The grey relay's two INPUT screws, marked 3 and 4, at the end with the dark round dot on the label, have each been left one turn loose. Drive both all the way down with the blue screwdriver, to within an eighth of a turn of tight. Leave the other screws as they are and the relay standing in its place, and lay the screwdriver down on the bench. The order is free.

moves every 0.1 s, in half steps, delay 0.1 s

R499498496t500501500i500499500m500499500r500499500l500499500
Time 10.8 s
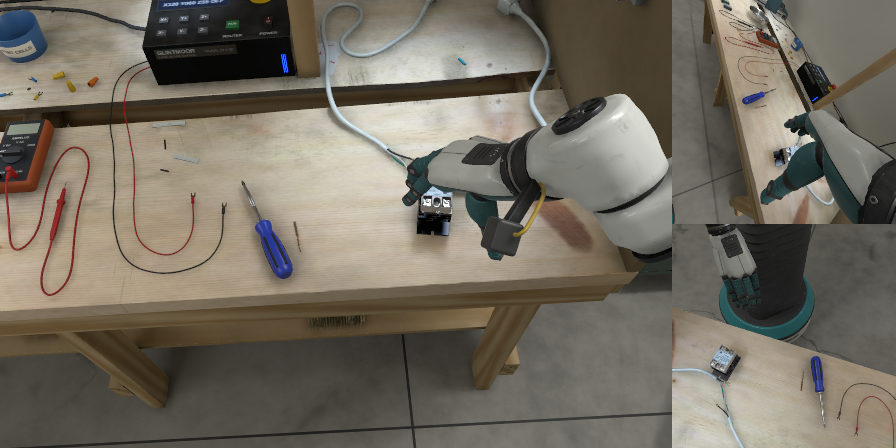C557 R524637338500600500427500569096t515488623i521606624m504606625r487607622l472604602e614551313

R499510496489496506500t500512501i500488501m500488500r500488500l500491505
R500530494475490514500t500511501i500487501l500492504
R497548490461486529500t500514501i500487501m500488500r500489500
R493554485457482543500t500513500i500488500m500488500r500488500l501490504
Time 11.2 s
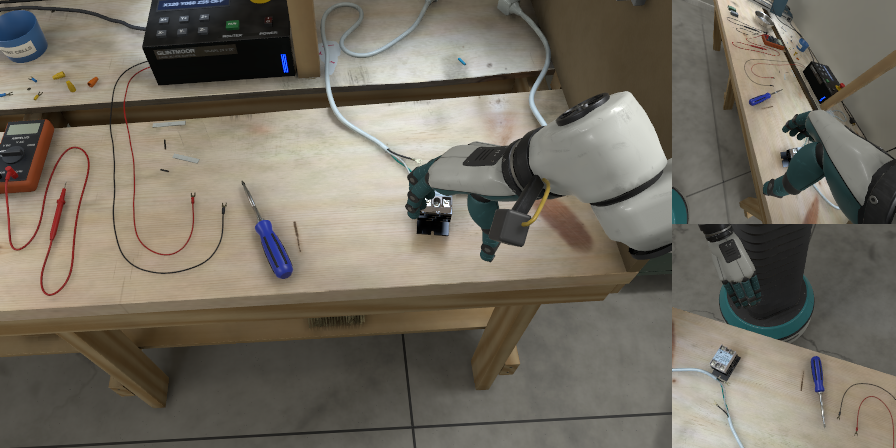C557 R524641337495599490425503566081t515499624i521593625m504596625r487596622l472596607e618556315

R488552483457482549500t500512500i500489500m500488500r500488500l500491502
R486538483467486548500t500504500i500500499m500499500r500494500l500495501
R486522488478492543500t501517499i500493500m500496500r500495500l500495500
R484510490487496538500t500504500i500497500m500498500e545660477
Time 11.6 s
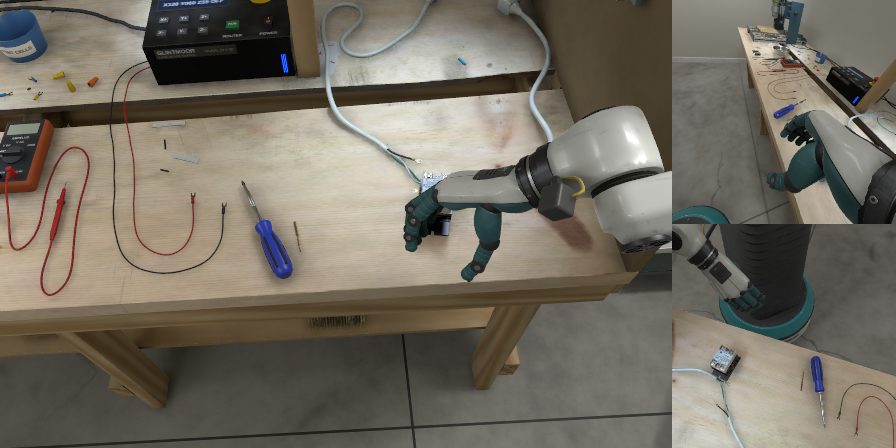C557 R522649333468587463419495558061t515510624i521585625m504586625r488585622l473586609e632584319

R481510487488496535500t501519497i500487499m500492499l500498500e527620479
R482510489490498535500t499494500i500501500m500497500e511558488
R482508495491502538500e503508497
R482502504494508546500e509528489
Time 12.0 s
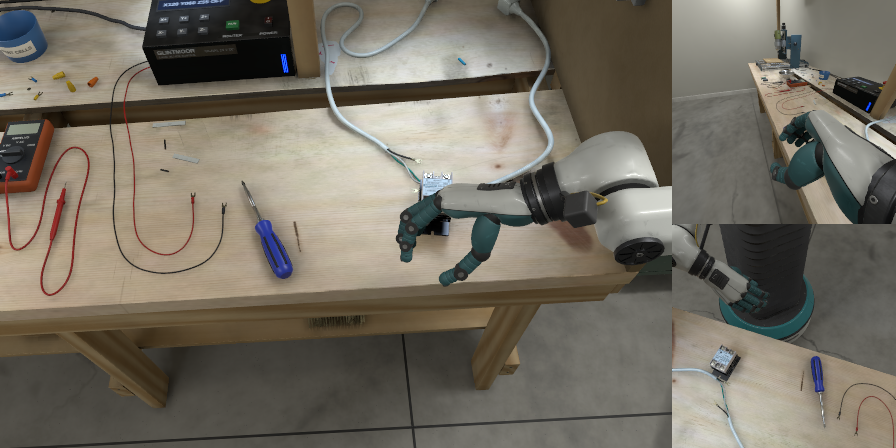C557 R518651332450575457420480557044t515520624i521578625m504581625r488582622l473584609e638606315

R481498506496514552500
R479496507498518553500
R482490508499522551500
R483488512501526548500
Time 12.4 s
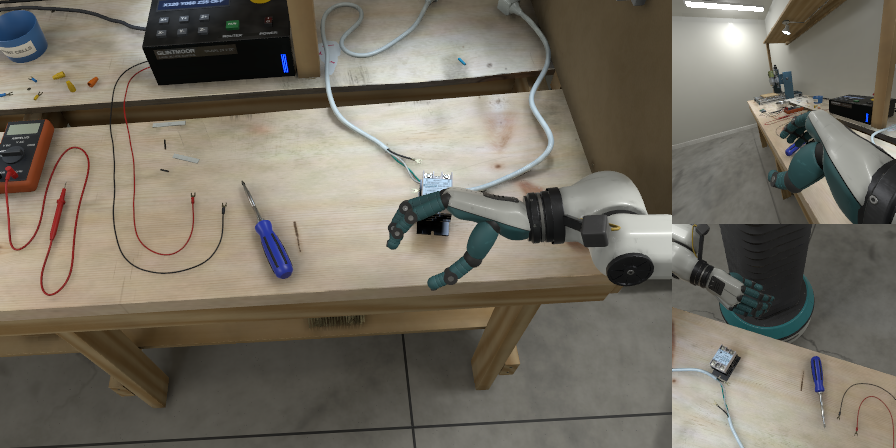C557 R514650334425553460436457564053t514513624i521581626m504581625r488582622l473584609e640621310

R484486516502530546500
R484486516503530541500
R487484519502532533500
R492486519500532525500
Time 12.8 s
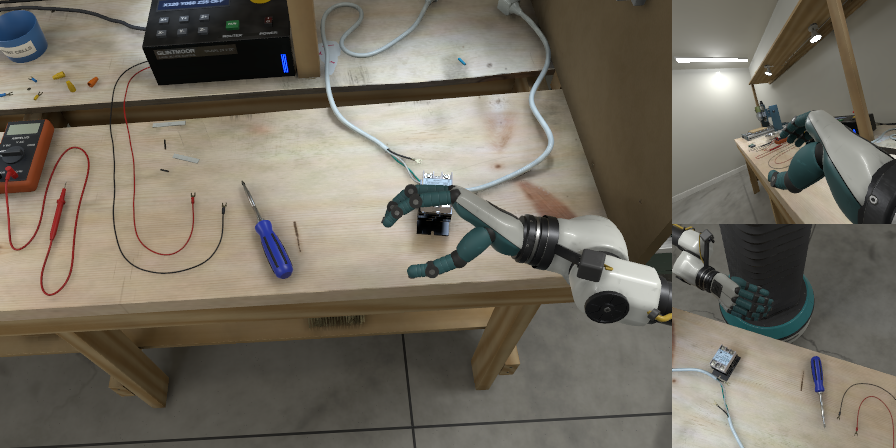C557 R511647338407529477464442573053t514513624i521581626m504581625r488582622l473584609e635649294

R494488521499532523500
R494488521501530523500
R497490522500528521500
R498492520499524515500
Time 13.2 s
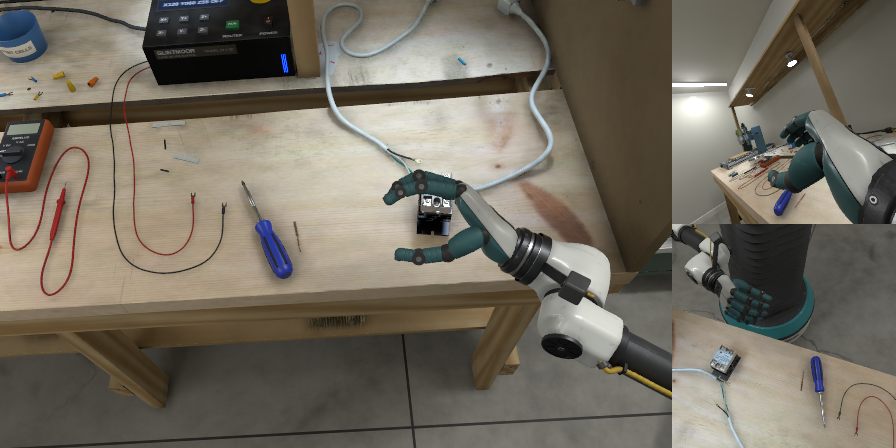C557 R510645343401514496488438578053t514513624i521581626m504581625r488582622l473584609e621669277

R493496511499518509500
R490498501
hold
hold
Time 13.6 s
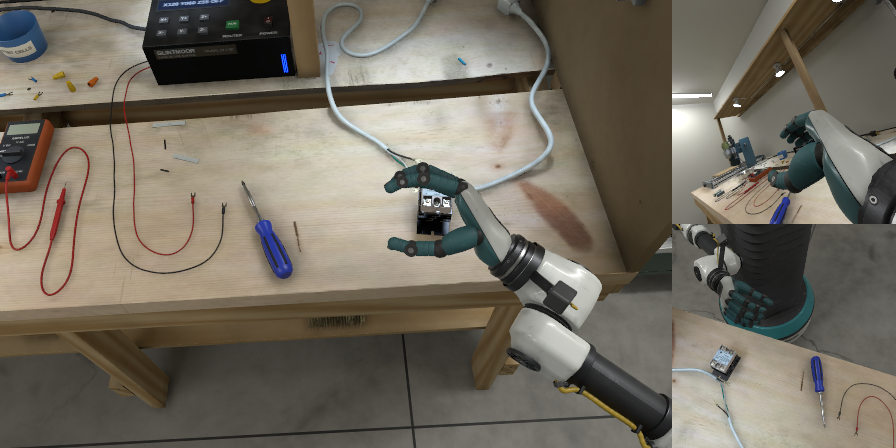C557 R509644345401509506500439579053t514513624i521581626m504581625r488582622l473584609e610676268

hold
hold
R497498499500500500500
hold
hold
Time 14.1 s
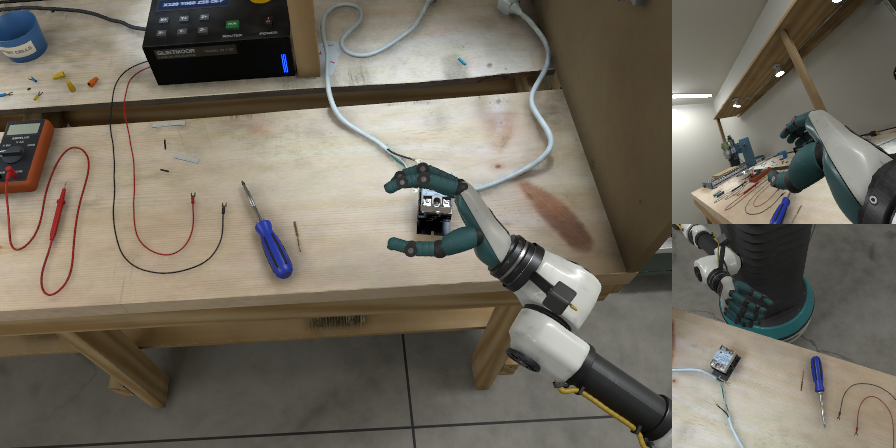C557 R510644345401509506500439579053t514513624i521581626m504581625r488582622l473584609e610676268

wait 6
R495496497501500502500
R495494497501500504500
R495492497504500505500
R495492497504500507500
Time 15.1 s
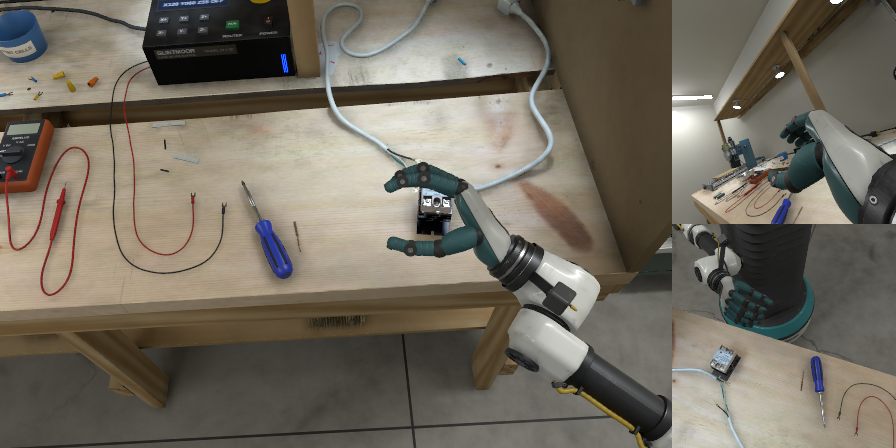C557 R509643345400507506501438579053t514513624i521581626m504581625r488582622l473584609e609676268

R494490500506502511500
R494486500507504515500
R494484502507506517500
R497484503508508518500
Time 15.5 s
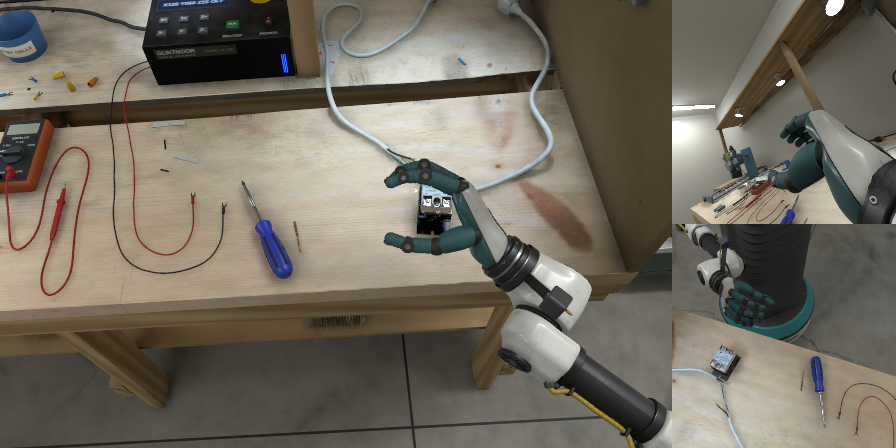C557 R509641346400499508506435576053t514513624i521581626m504581625r488582622l473584609e606677267

R497484505506512519500
R499486509505514522500
R499488509502518520500
R500492513500520521500
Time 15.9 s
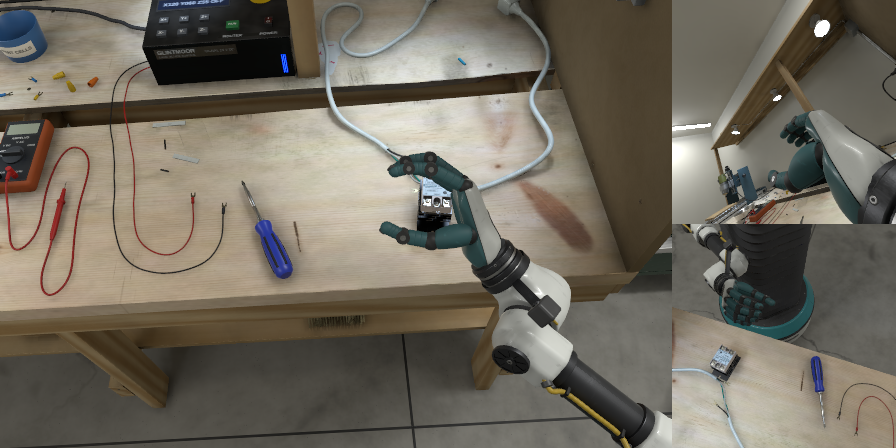C557 R509638348402485515521434572053t514513624i521581626m504581625r488582622l473584609e602679265

R498492513498524520500
R499498517495524516500
R497500516492526513500
R497508516488524510500
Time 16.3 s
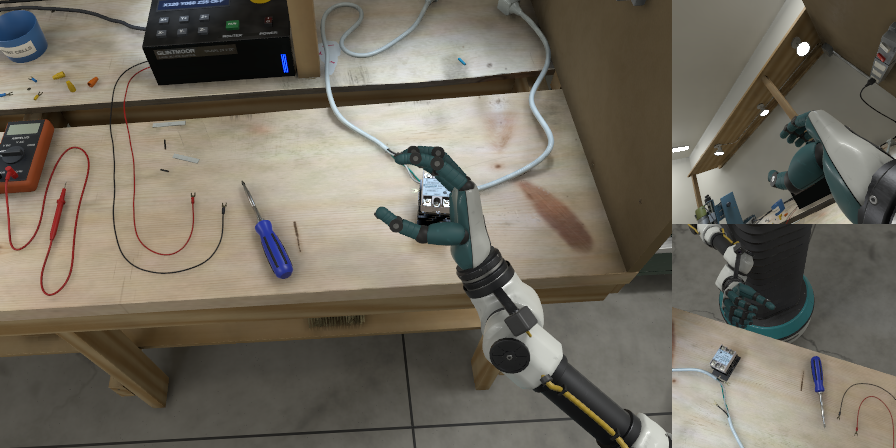C557 R509637351408474530539439569053t514513624i521581626m504581625r488582622l473584609e597680264

R494510514486524509500
R494512513485522507500
R490512509485520505500
R490514507484516501500
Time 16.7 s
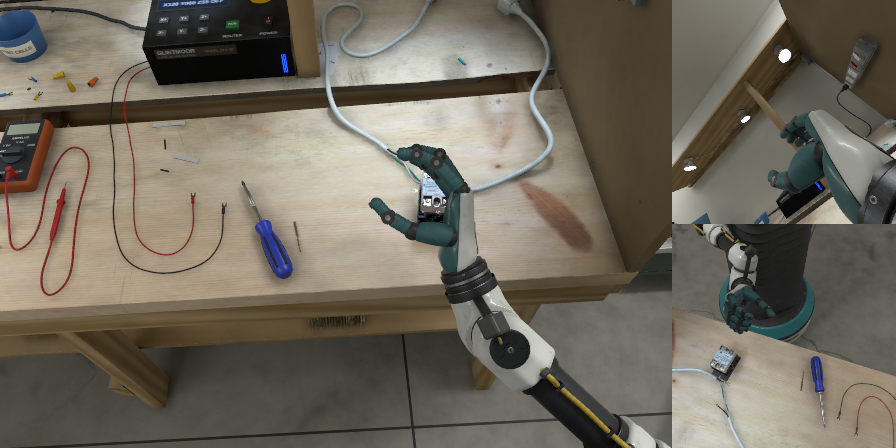C557 R509639355416472546553448567053t514513624i521581626m504581625r488582622l473584609e592681262

R489514506485512500500
R491512505487510498500
R492510502489508499500
R494504500493506498500
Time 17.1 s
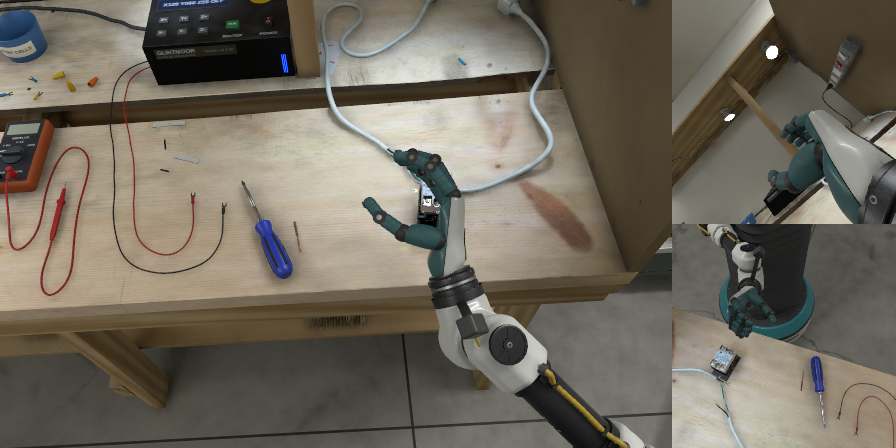C557 R507643357420477555559455567053t514513624i521581626m504581625r488582622l473584609e589681261

R495502497496502499500
hold
R499498498
hold
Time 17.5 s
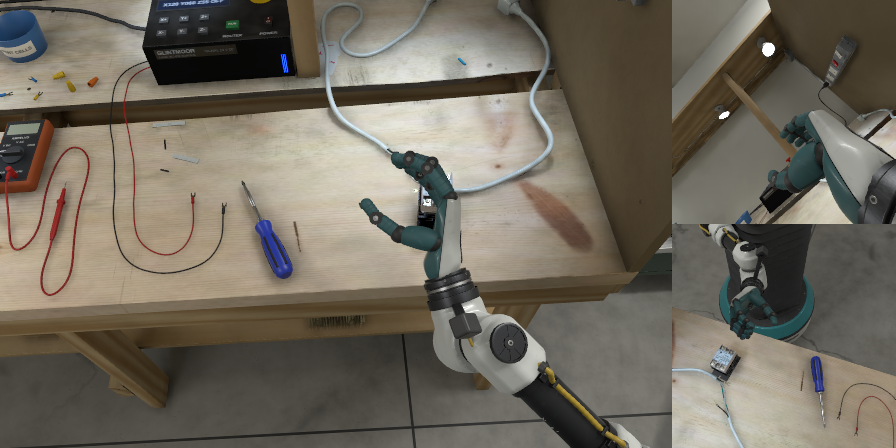C557 R507643357421479557560457567053t514513624i521581626m504581625r488582622l473584609e588681261

hold
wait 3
R499494496
hold
hold
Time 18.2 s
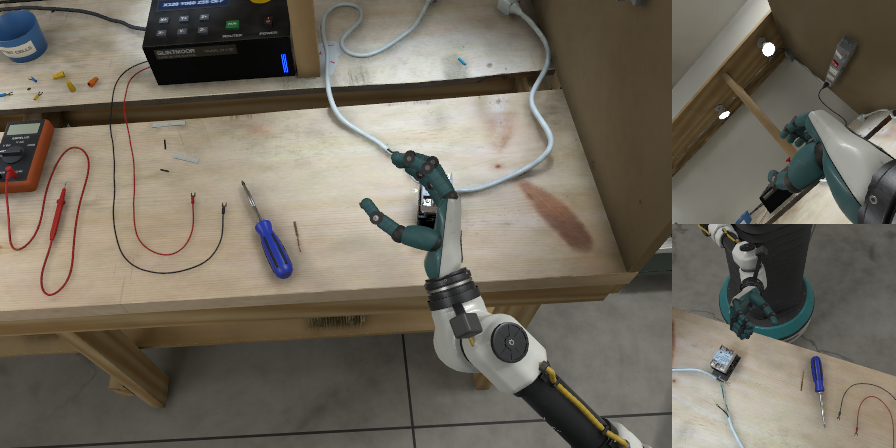C557 R507643357421479557560457567053t514513624i521581626m504581625r488582622l473584609e588681261

hold
R487508506488506502500
R476518516472514503500
R458524534454520500500
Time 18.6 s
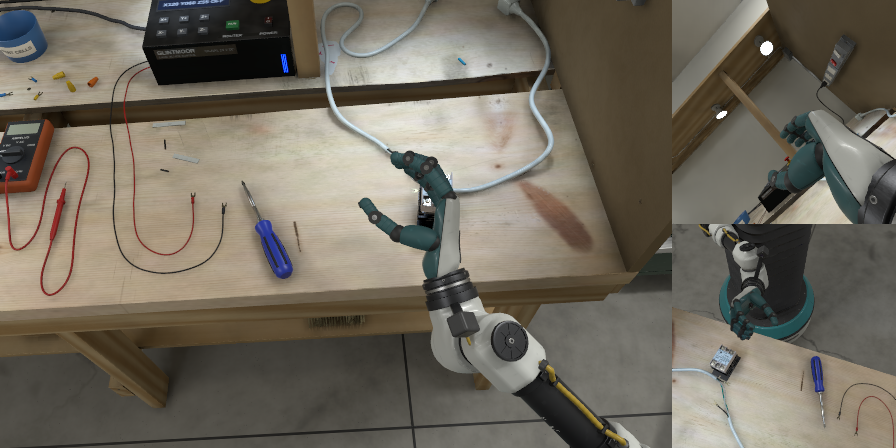C557 R506644358422481560562460568053t514513624i521581626m504581625r488582622l473584609e587681261

R446526547442524495500
R433524561433524488500
R426518570424522478500
R424510572419516471500
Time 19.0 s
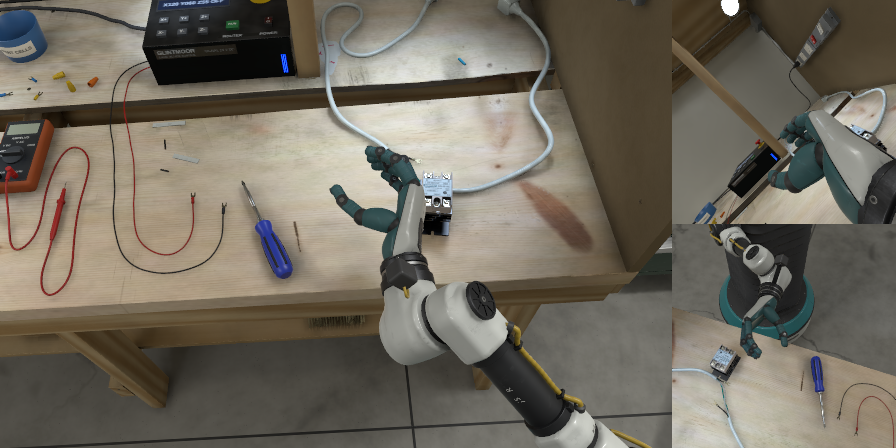C557 R494651370434515574572487568053t514513624i521581626m504581625r488582622l473584609e568677272

R426504565416512468500
R434504548417510470500
R436502529416510474500
R440506504421510477500
